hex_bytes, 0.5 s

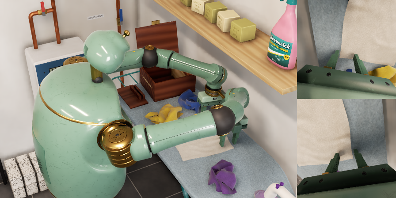R 305 1117 1278, -7 100 -3, 94 8 32, 45. L 247 1113 1438, -6 100 -3, -94 -7 -32, 45. Base. Camera 2016, -1 58 82, 100 1 0

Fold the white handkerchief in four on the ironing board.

80480882880080080097D80180582B800800800974800800800
